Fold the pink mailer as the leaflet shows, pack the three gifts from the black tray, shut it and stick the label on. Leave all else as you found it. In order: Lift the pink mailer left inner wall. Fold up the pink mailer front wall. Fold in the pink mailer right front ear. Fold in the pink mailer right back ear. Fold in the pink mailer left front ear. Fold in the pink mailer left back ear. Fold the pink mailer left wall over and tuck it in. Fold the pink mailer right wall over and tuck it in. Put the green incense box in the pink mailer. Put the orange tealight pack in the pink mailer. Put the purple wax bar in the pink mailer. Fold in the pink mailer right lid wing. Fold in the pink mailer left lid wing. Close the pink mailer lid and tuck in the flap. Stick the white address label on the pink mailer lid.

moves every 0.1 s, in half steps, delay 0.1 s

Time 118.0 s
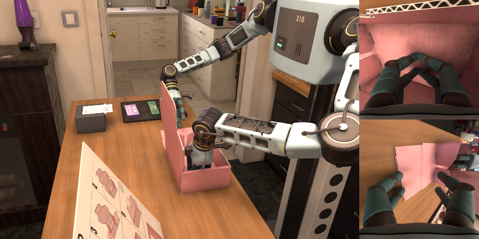C528 R498633508518565426516424437067t519460631i519543631m481543631r481460631e549578585 L514639441490593537522538410000t518503628i519494631m481494631r481503628e583578381

Rt500494500r500495500
L497516500
hold
hold
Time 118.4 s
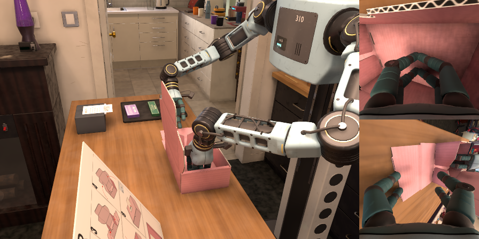C528 R498632507517567427516425435071t519456631i519543631m481543631r481456630e549578585 L514639442490593536522538410000t518503628i519494631m481494631r481503628e583578381

Rr500499501
hold
R500508484t500499501
R498502488r500500502
R499494490r500501502
R500484487t500501501
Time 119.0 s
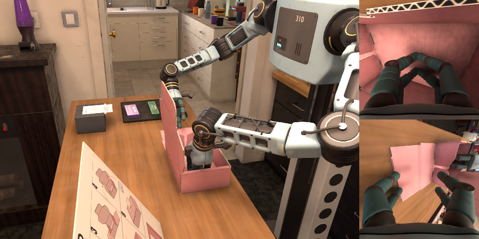C528 R498632507517567427516425435072t519454631i519543631m481543631r481454631e549577585 L514640442490593537522538410000t518502628i519494631m481494631r481502628e583578381

R500472484t500504500i500495500m500495500r500506500
R502460480t500508500i500490500m500490500r500513500
R504454473m500491500
R506452464r500512500
